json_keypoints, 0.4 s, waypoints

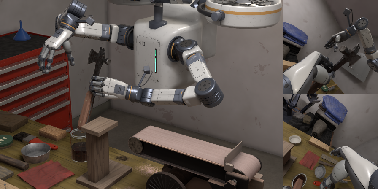R 499 -62 395, 0 0 -100, 100 0 0, 96, tips 15 -12 123, 21 106 124, 4 106 125, -13 107 122, -28 104 102. L 362 -29 313, 11 -99 -6, -90 -8 -44, 4, tips 15 -36 123, 22 -55 124, 4 -55 123, -12 -54 121, -28 -56 109. Camera 1444 1317 948, -65 -66 -37, -71 70 0
{"right": {"points": [498.6, -62.2, 514.5, 440.6, -62.2, 394.5, 556.6, -62.2, 394.5], "thumb": [14.9, -12.0, 123.1], "index": [21.1, 105.6, 124.2], "middle": [3.9, 106.3, 125.3], "ring": [-12.6, 106.7, 121.6], "little": [-28.2, 104.3, 102.2]}, "left": {"points": [348.7, 90.2, 320.4, 351.2, -29.7, 308.2, 372.8, -27.9, 318.8], "thumb": [15.3, -36.0, 123.0], "index": [21.7, -55.4, 124.0], "middle": [3.6, -55.0, 123.2], "ring": [-12.0, -53.9, 121.4], "little": [-27.7, -55.7, 108.9]}}

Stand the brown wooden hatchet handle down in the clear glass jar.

{"right": {"points": [498.4, -62.2, 514.6, 440.4, -62.2, 394.6, 556.4, -62.2, 394.6]}, "left": {"points": [367.9, 87.8, 267.7, 370.5, -31.8, 254.1, 388.7, -30.7, 262.4], "thumb": [18.9, -58.1, 114.0], "index": [20.2, -43.7, 119.0], "middle": [3.9, -51.2, 121.4], "ring": [-11.8, -52.2, 120.8], "little": [-27.6, -56.3, 108.9]}}
